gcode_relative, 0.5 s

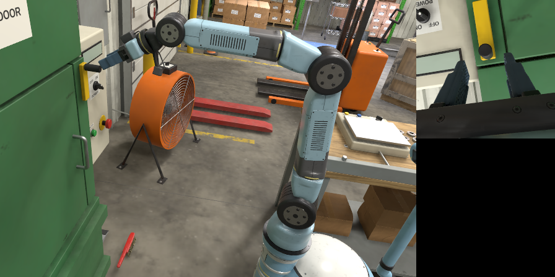R 844 -2 1425, 85 -1 -53, 1 100 0, 52. Camera 479 894 1758, 4 -85 -52, -99 -11 12

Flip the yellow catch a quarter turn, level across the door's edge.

G91 G1 X13.9 Y-0.1 Z-8.4
